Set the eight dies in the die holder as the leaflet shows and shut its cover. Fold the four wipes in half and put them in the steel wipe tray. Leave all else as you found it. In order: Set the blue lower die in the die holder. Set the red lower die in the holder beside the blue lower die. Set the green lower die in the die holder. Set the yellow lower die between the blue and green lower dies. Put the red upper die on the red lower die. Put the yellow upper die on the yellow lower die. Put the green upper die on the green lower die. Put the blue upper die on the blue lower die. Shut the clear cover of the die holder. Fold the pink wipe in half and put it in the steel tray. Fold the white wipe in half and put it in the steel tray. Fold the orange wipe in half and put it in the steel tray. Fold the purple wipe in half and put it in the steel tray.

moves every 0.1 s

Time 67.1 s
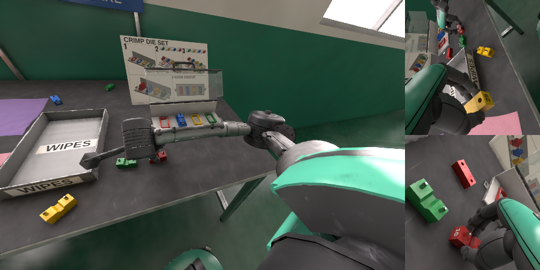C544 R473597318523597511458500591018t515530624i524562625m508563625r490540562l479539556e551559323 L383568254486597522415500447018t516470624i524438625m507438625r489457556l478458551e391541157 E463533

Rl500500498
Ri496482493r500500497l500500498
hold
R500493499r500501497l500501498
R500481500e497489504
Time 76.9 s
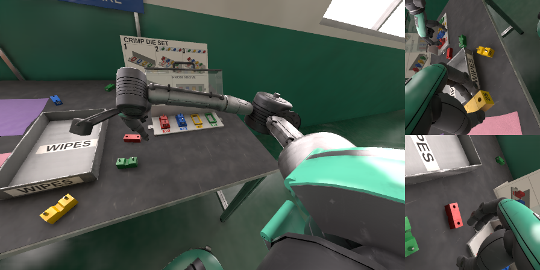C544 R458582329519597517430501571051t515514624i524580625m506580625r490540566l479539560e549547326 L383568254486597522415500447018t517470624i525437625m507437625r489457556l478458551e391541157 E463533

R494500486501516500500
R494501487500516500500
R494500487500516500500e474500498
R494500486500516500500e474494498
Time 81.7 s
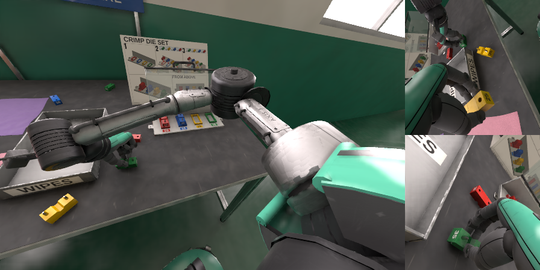C544 R451596311525597506478500598011t513534623i523560624m506560624r490540561l479540555e520535322 L383568254486597522415500447018t517470624i525437625m507438625r489457556l478458551e391541157 E463533

Rt504522491i499489496m500491496
Rt501508498i499496499m500497499r500501500l500500501
Rt500499500i500501500m500500499r500500502
Rt500498500m500501500
Rt500498500i500502500m500502500
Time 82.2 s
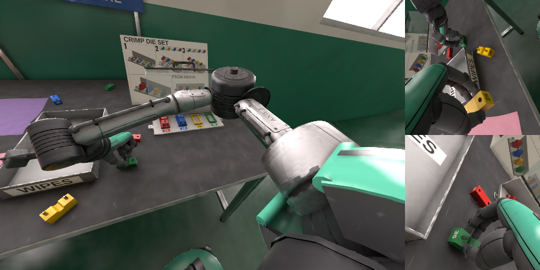C544 R451596311525597506478500598013t513533623i523561625m506561624r490540561l479540555e520535322 L383568254486597522415500447018t517470624i525437625m507438625r489457556l478458551e391541157 E463533

Rt501497500i500502500m500502500
Rt501492501i500506500m500506500
Rt502486501i500510500m500510500r500500502l500500502
Rt503484502i500508501m500508501l500499503
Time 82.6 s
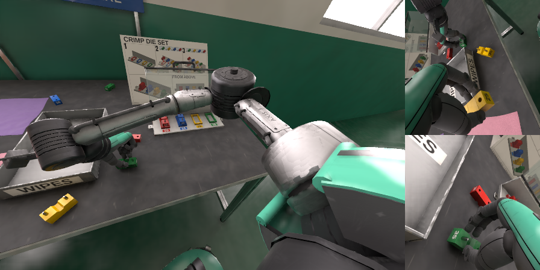C544 R451596311525597506478500598023t513529623i523567625m506567624r490540562l479540556e520535322 L383568254486597522415500447018t517470624i525437625m507438625r489457556l478458551e391541157 E463533

R500501499t503486501r500500502
Rt503491501r500500502l500500502
Rt503495501r500500502l500500501
Rt503499501l500500501
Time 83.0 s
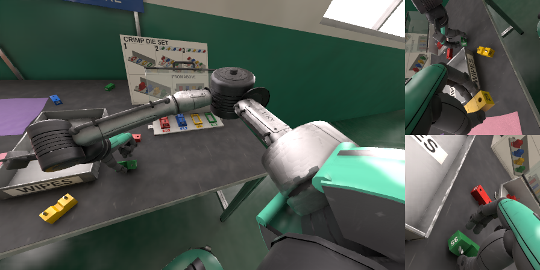C544 R451597311525597506478500597042t515515624i523572626m506572625r490540564l478539559e520535322 L383568254486597522415500447018t517470624i525437625m507438625r489457556l478458551e391541157 E463533

Rt502502500r500500501
Rt502504500
Rt502505500
Rt502506500
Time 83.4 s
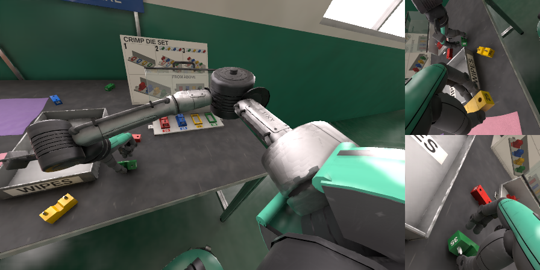C544 R451596311525597506478500597042t516515625i523572626m506572625r490540566l478539559e520535322 L383568254486597522415500447018t517470624i525437625m507438625r489457556l478458551e391541157 E463533

Rt501507500 Lt503463483m498518491
Rt501507499
Rt502507499
hold
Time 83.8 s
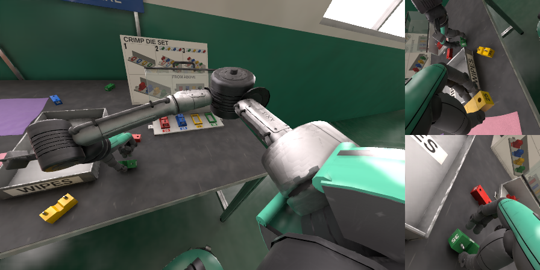C544 R451596311525597506478500597036t514521624i523572626m506572625r490540566l478539559e520535322 L383568254486597522415500447018t516470624i524437625m505438625r489457556l478458551e391541157 E463533

Rt502504500
Rt500501500
Rt499498500
Rt498497500
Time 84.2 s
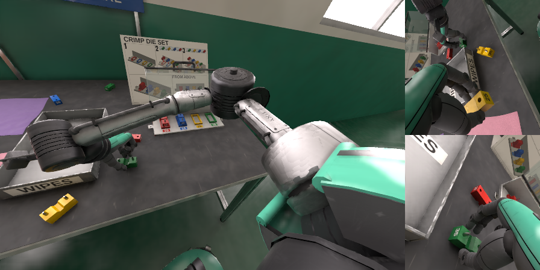C544 R451596311525597506478500598034t516523624i523572626m506572625r490540566l478539559e520535322 L383568254486597522415500447018t516470624i524437625m505438625r489457556l478458551e391541157 E463533

hold
hold
hold
R505502500500499500500e504496501
R508504501500498500500e507494502
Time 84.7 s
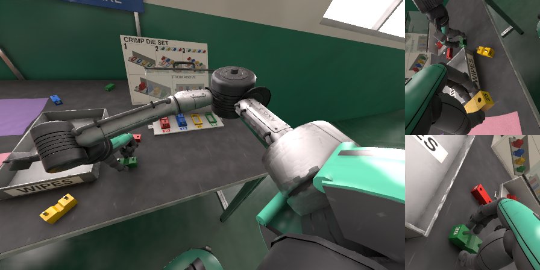C544 R452598311525597506477500597035t515522624i523572626m506572625r490540566l478539559e520535322 L383568254486597522415500447018t516470624i524437625m505438625r489457556l478458551e391541157 E463533

R506502501
Lt502463482i497519492
R501500500
hold
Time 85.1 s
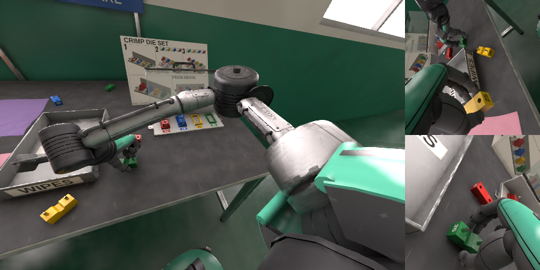C544 R453598311525597506476500597035t515522624i523572626m506572625r490540566l478539559e522534323 L383569254486597522415500447018t515470624i525438625m505437625r489457556l478458551e391541157 E463533

Rt500502500i500496499m500498500
R500499500t500505500i500494499m500496500
Rt500504500i500495500m500496500
Rt500504500i500497500m500496500
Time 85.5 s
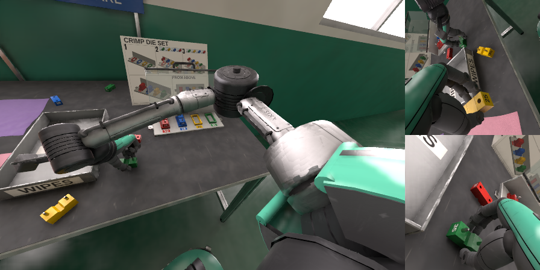C544 R453598311525597506476500597027t515526624i523567625m506568625r490540566l478539559e521534323 L383568254486597522415500447018t514470624i525438625m505437625r489457556l478458551e391541157 E463533

Rt500503500i500497500m500496500
Rt500503500i500496500m500496500
Rt500504500i500501500m500496500
Rt500504500i500501500m500501500
Rt500505499i500496499m500497499
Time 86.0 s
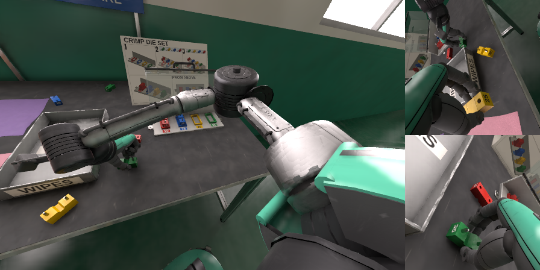C544 R453598311525597506476500597022t515529624i523566625m506565625r490540566l478539559e521534323 L383568254486597522415500447018t514470624i525438625m505437625r489457556l478458551e391541157 E463533

Rt502519494i499488497m500490496r500500498l501500498
Rt504531486i498482494m499482492r500500497
Rt504535483i497480493m499481491l501500497
Rt504536483i497480493m499481491r500500497
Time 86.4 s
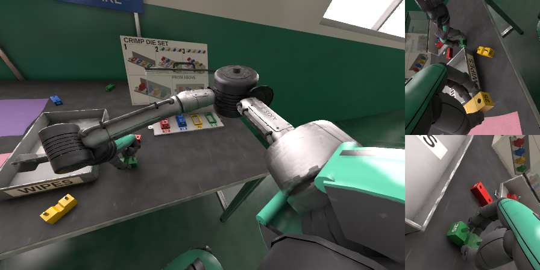C544 R453598311525597506476500597018t515531624i524564625m506564625r490540563l479539557e521534323 L383568254486597522415500447018t514470624i525438625m505437625r489457556l478458551e391541157 E463533

Rr500500497l501500498
Rl500500498 Lt505463483
Rr500500497l500500498
hold
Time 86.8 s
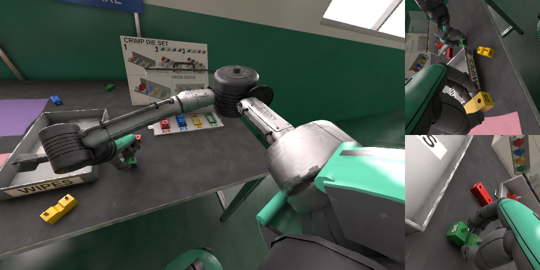C544 R453598311525597506476500597018t515531624i524564625m507564625r491540560l479539554e521534323 L383568254486597522415500447018t515470624i525438625m505438625r489457556l478458551e391541157 E463533

R500498500r500501497l500501498
R500487500e500487500
R501476500e501476499
R506471504500496500500r499501499l500501498e510476501
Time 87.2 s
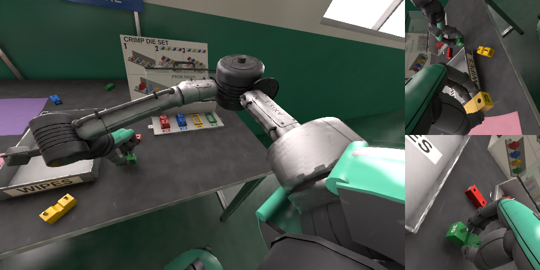C544 R454592311525597506476500597018t515531624i524563625m507564625r491541557l479540553e522529323 L383568254486597522415500447018t515470624i525438625m505438625r489457556l478458551e391541157 E463533

R512473509500493500500e523482505
R518483515500488500500e535489508
R523493519500485500500t505536483r500501499l500501499e543494508
R526498521500483500500
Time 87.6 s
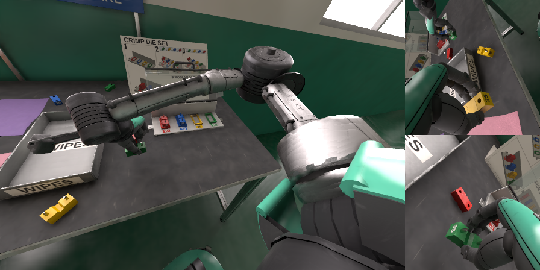C544 R462587318524597511458500591018t515531624i524563625m507564625r490542556l478542551e535524325 L383568254486597522415500447018t515470624i525438625m505438625r489457556l478458551e391541157 E463533

R526498521500483500500
R526498521500483500500 Li496519493
R526498521500484500500
R526498522500484501500
